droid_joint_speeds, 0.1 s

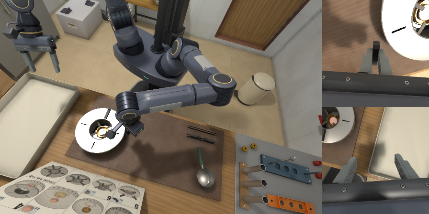R joints -48 30 -60 91 29 55 122, 540 -177 254, 34 26 -91, 61 -79 0, 75. L joints 36 57 69 89 110 -87 35, 514 208 113, 0 0 -100, -16 -99 0, 11. Torso joints 492. Base. Camera 687 372 759, -47 -16 -87, -53 84 13

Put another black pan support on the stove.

[0.00, 0.00, 0.00, 0.00, 0.00, 0.00, 0.00, 0.32, -0.72, 0.26, -0.29, -0.75, 0.00, -0.11, 0.70, 1.00, 0.000, 0.000, 0.000, 0.00]
